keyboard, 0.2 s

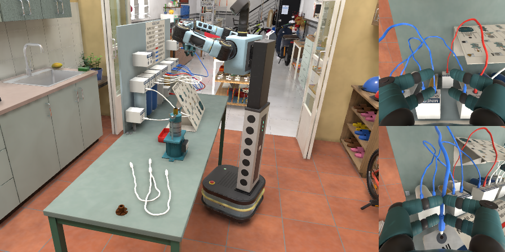R -16 351 2301, -15 90 -41, -18 -43 -88, 0, tips 19 -6 107, 19 8 109, -19 10 107, -19 -11 107. L 16 364 2094, 1 100 -1, -23 0 -97, 23, tips 19 19 109, 19 -19 109, -19 -19 109, -19 19 109. Base. Camera 722, 1 40 92, 100 -3 0

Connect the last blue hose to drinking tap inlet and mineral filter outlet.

R> a1 w1
